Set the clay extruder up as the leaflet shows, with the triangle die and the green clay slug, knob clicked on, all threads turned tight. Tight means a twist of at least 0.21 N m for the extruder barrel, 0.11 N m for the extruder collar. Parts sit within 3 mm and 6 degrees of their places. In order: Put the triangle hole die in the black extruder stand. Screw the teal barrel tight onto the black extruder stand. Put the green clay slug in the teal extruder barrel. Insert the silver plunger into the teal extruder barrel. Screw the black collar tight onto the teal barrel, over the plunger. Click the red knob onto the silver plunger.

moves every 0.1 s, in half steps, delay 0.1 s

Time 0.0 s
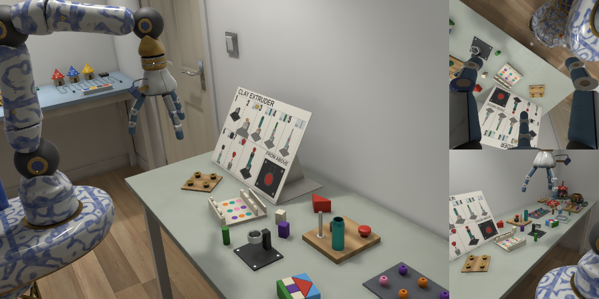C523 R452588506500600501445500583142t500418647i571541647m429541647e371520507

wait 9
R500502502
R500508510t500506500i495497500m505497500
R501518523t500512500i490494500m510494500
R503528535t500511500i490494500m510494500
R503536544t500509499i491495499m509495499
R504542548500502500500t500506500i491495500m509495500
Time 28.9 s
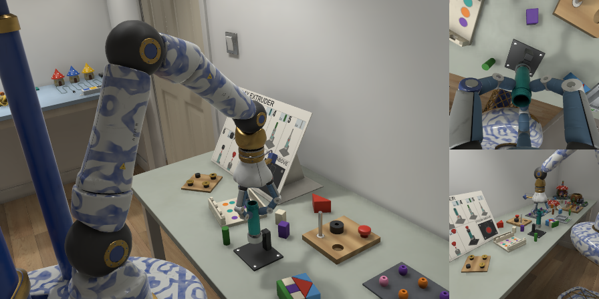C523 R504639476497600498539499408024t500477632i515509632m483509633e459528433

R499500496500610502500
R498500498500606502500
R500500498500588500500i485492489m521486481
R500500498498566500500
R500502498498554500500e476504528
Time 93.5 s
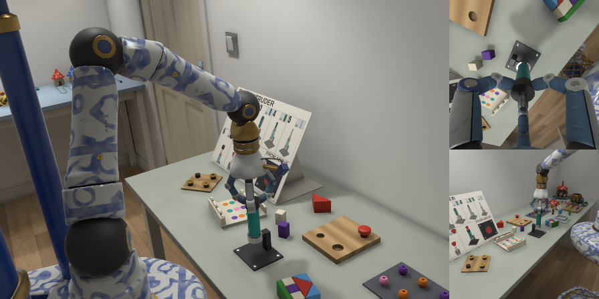C523 R503634476500600500411500455030t500475632i519510631m480509632e438531448

R503502496t500502499i498498499m502499499e496506509
R503504496500496500500t500499500i501500500m499500500e493508513
R500504498500494500500t500498500i502501500m500501500e493508513
R500502498500482500500t500498500i502501500m499501500e496506511
R500502498500466502500t500497500i502501500m499501500e498504508
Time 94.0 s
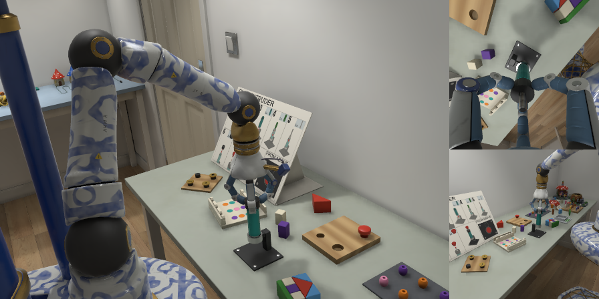C523 R503634476500600501413500451033t500474632i520511631m477510632e437532450

R502500498498434502500t500494500i506503500m495504500
R502500498500406500500t500495501i506504501m495505501
R502500498500392500500t500498501
R500500500500390500500m499502501
R502498502500390500500m500501500
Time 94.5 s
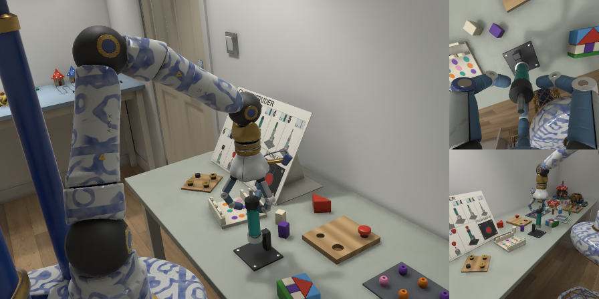C523 R503634476500600500470500405046t500468632i526515632m472515633e440530447

R502498500500390502500
R502500500500390502500
R500500500500390502500
R500500500500390500500
R500500500500390500500
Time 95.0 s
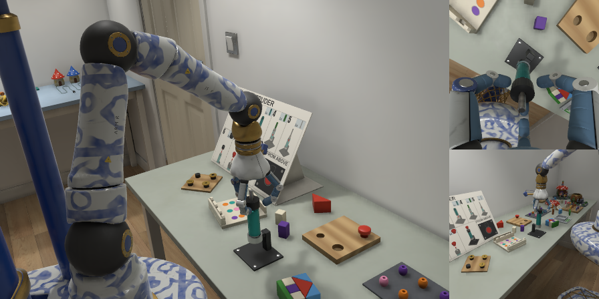C523 R503634476500600500558500418046t500469632i527515632m473516633e446527441

R500500500500390502500
R500500502500390502500
R500500502500390502500
R500500502500390500500e508498493
R500498500500390500500
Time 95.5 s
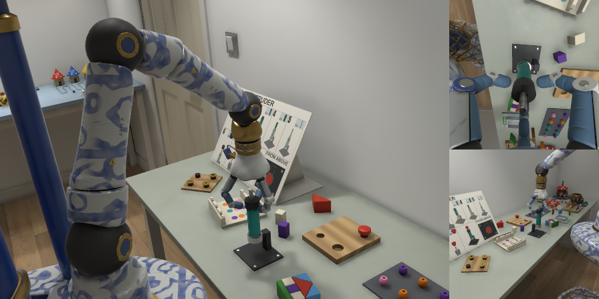C523 R504634476500600499599500517046t500469632i527515632m473516633e450526437

R500500500500388502500
R500500500500390502500
R500500502500390500500
R498500502500390500500
R498500500500390502500
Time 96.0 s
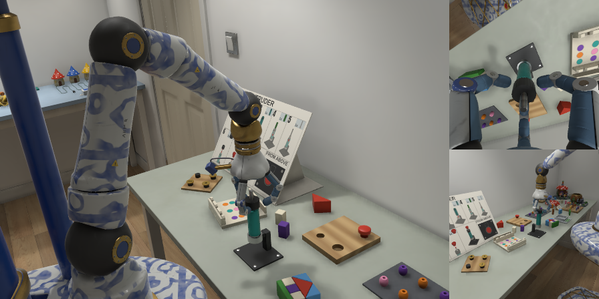C523 R503634477501600500536500593046t500469632i527515632m473516633e452526434

R498500500500390502500e504500493
R498498500500390500500
R498498500500390500500
R498500498500390500500
R498500498500390500500
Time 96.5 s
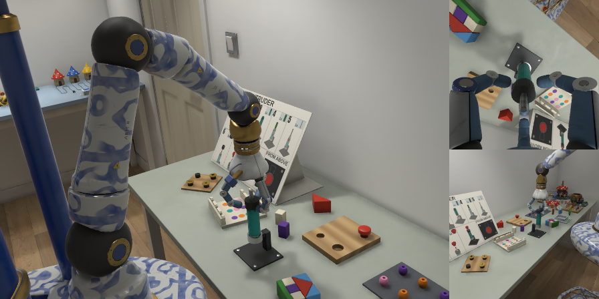C523 R503634477500600500448500585046t500469632i527515632m473516633e454526431

R498500498500390500500
R500500498500390502500
R500500498500390502500
R500500500500388500500e503500496
R500500500500394500500
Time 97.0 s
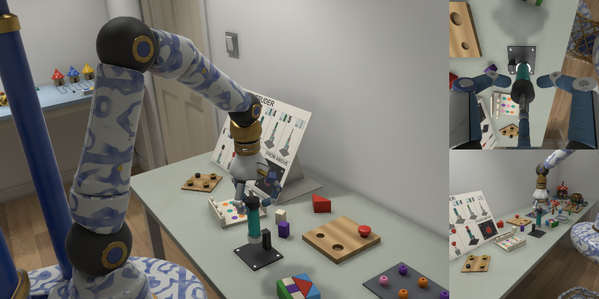C523 R503634476500600500401500489046t500469632i527515632m473516633e457526429

R500498500500418500500
R502500498502446500500
R500500498502458500500e516500483
R498500500500462500500e538504465
R500500500500462500500e555508450
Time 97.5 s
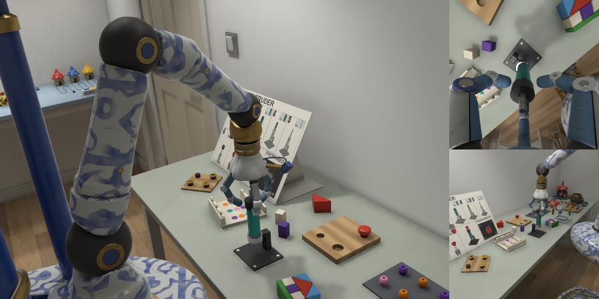C523 R503634476500600500426500433046t500469632i527515632m473516633e459526427

R502498500502458500500e568516441
R500498500502450502500e584528430
R500496500502456500500e577532434
R502496502502476500500
hold
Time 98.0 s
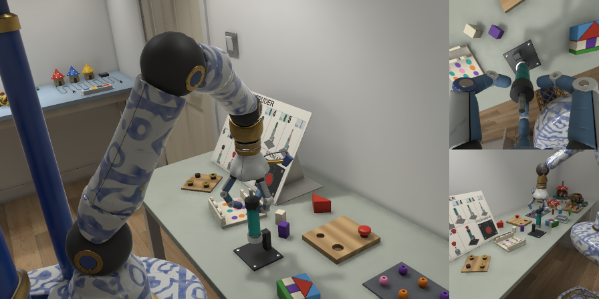C523 R503634476500600500457500410046t500469632i527515632m473516633e477531411

R499500504502500500500
R500500500
hold
Rt500504500i496498500m504498500
R500498500500502500500e507504495
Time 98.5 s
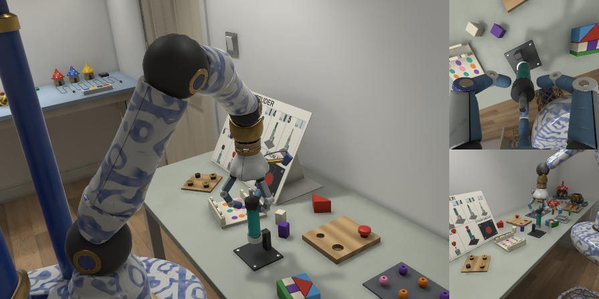C523 R503634476500600500457500409046t500469632i526515632m473516633e478532410

Ri496498500m504498500e512508492
R500500500500504500500t500505500i496498500m504497500
Rt500505500i496498500m504497500e509506494
R498500500500504500500i496498500m504498500
R500500498500512500500t500498500i499499500m505498500e512508492
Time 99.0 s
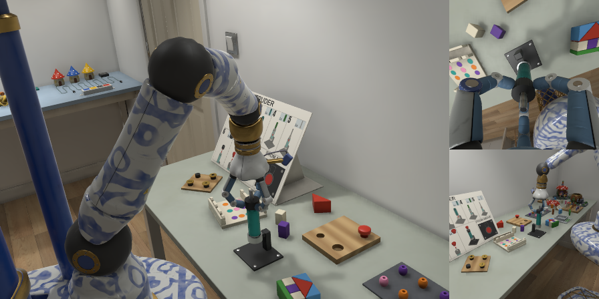C523 R503634476500600500455500411033t500475633i521512632m479512633e480533408

R498500500500528500500t500501499i498498499m503499498
R500500500500552502500t500506496i492496495m508495494
R500500500500582502500t500511494i487493491m512492491
R500500500498602500500t500508496i489495494m510493494
R498498500498608500500t500509496i488494493m511492493
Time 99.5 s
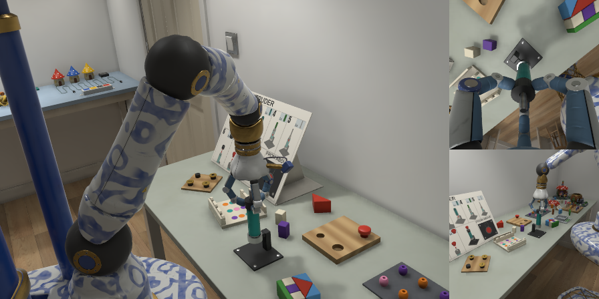C523 R503635476500600500419500442029t500476632i519511631m481511632e479532410

R498498500500610500500i488493493m513492492
R500498500500610500500t500510495i487493492m513491491
R500498500500610502500
R500500500500610502500
R500500500500608500500
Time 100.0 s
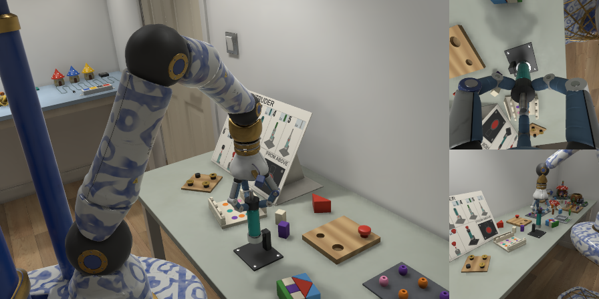C523 R503634476500600500408500539029t500476632i519511631m481511632e471528416

R500500500500608500500
R500500500500610502500
R502500500500610502500
R502500500500610500500
R502500498500610500500
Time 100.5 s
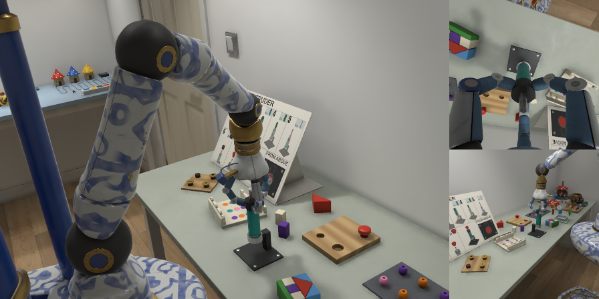C523 R503634477500600500484500599029t500476632i519511632m481511632e466527420

R502500498500610500500
R500500498500610500500
R500500498500608500500
R500500498500610502500
R501500496500610502500
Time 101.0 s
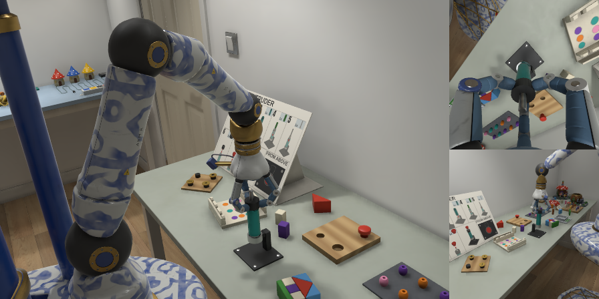C523 R503634477500600500576500565029t500476632i519511632m481511632e463526424

R501500496500610500500
R501500496500610500500
R501500496500608500500m512490492
R500500498498608500500
R498500498498610500500
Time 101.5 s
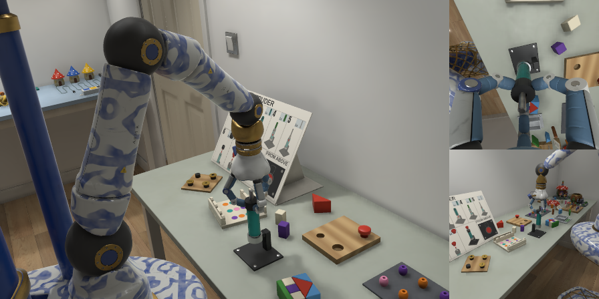C523 R504634476500600500595500470029t500476632i519510632m481511632e460526426

R499500496500610500500
R499500496500610498500
R498500498498610500500
R498500498500610500500
R498500498500610500500
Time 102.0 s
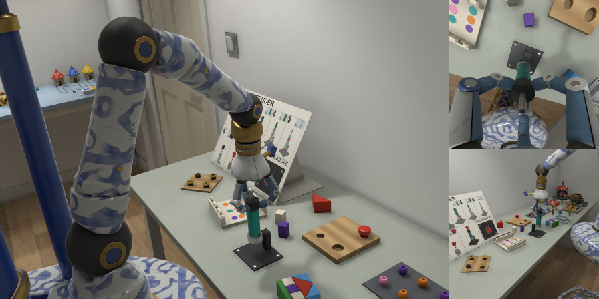C523 R503635476499600500524500403029t500475632i519510631m481510632e458526428

R498500498500610500500
R498500498498596500500
R500500500498568500500
R500500500500548500500
R500502498500540500500e484502517
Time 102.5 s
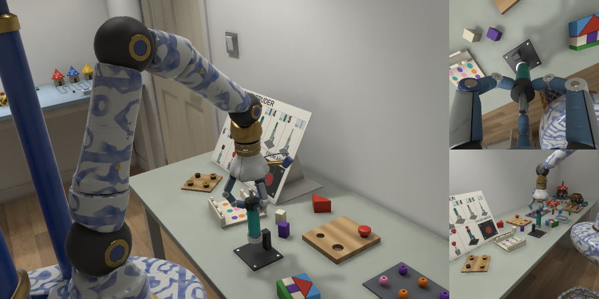C523 R503635476500600500445500417029t500475632i518510631m480510632e456526430

R500502498498540500500e463504541
R500502498498540500500e447510558
R501502496498546500500
R501500496498550498500
R502498498498536498500e443528568
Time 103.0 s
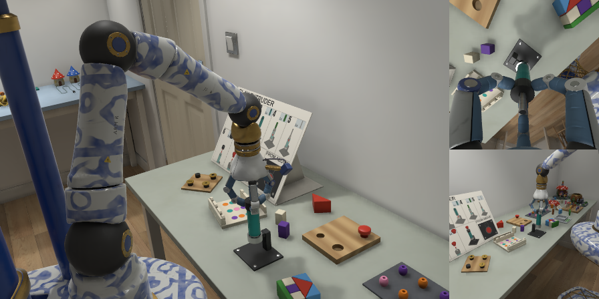C523 R503635476499600501416500445029t500475632i518510631m480510632e446527441

hold
hold
Rt500511494i489492492m513490491
R500500500500500500500
hold
hold
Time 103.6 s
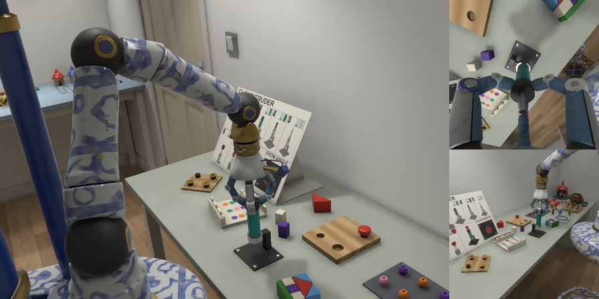C523 R503635476500600500410500456029t500475632i518510632m480510632e438531449

hold
hold
R502500498500498500500t500505498i494496497m506495497
R503500496500496500500t500499500i499500500m501500500e494504507
R503500496500496500500i501500500m499500500e492506511
R500500498498494500500t500498500i502501500m499501500e492506511
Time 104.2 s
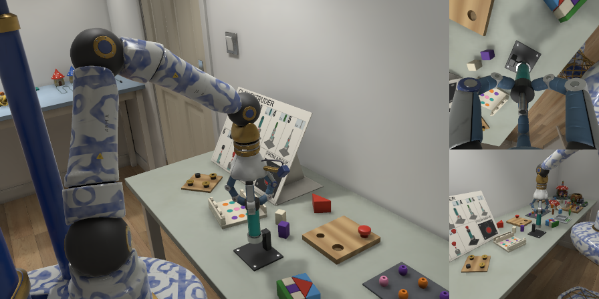C523 R503635476500600501411500454031t500474632i518511632m479511633e438531449

R502500498498482500500t500498500i502501500e494506511
R502500498500466500500t500497500i503501500m498501500e496504507
R500500498500436500500t500495500i507503500m495504500
R500500498500408502500t500497500i506503500m495505499
R502500498500396502500m497504499
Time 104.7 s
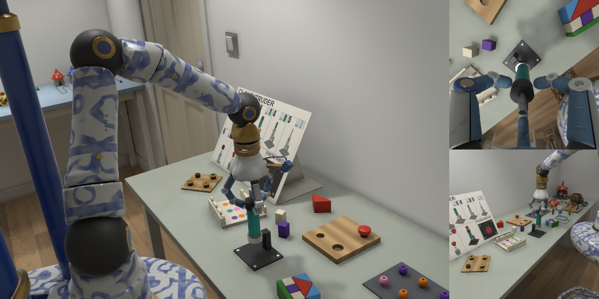C523 R503635476500600500434500425042t500470632i524513632m474513633e437532450

R502500500500394500500i502502500m499502500
R502498500500394500500
R502498500500394502500
R502500500500394502500m501500500
R500500500500396500500
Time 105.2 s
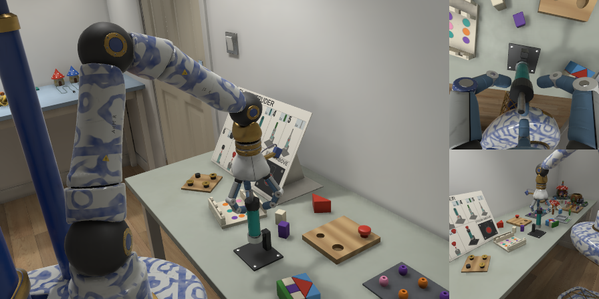C523 R504635476500600500526500403047t500469632i527516632m472516632e444528443

R500500500500396500500
R502500500500394502500
R502500502500394502500
R500500502500394502500
R498500502500394500500
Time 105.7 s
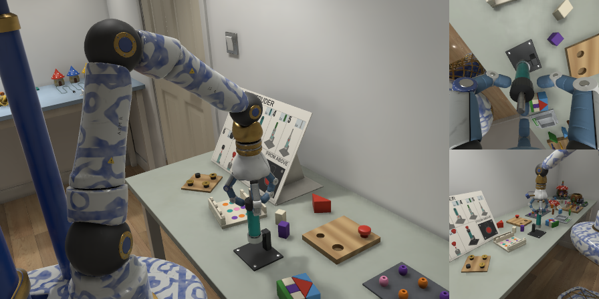C523 R504635476500600499595500468046t500469632i527516632m473516632e448527439

R500500502500396500500e506498491
R500498502500396502500
R500498502500394502500
R500500500500394500500
R498500500500394500500
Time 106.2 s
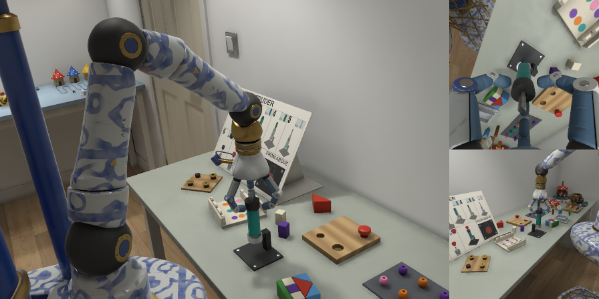C523 R504635477500600500579500561046t500469632i527516632m473516632e451526436

R498500502500394502500
R498500500500394502500
R498500500500394500500e503498495
R498500500500396500500
R498500500500394502500
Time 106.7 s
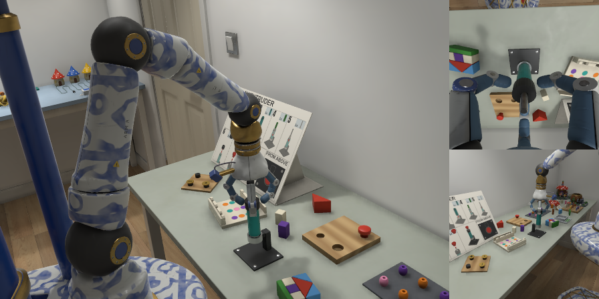C523 R503635477501600500493500600046t500469632i527516632m473516632e453526433

R498500498500394502500
R498498498500394500500
R498498500500394500500
R500500498500394500500
R500500498500394500500
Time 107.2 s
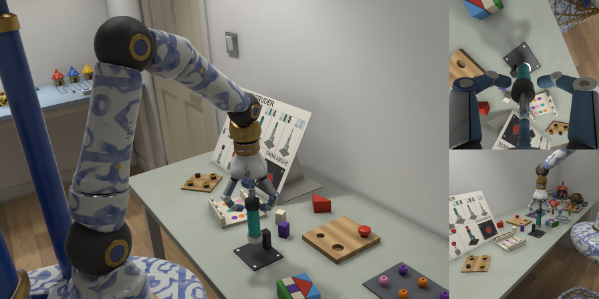C523 R503635477500600500418500558046t500469632i527516632m473516632e456525430

R500500498500396500500
R500500498500396500500e503500495
R500500498500394500500
R500498498502398500500
R500500498502422502500e515500485
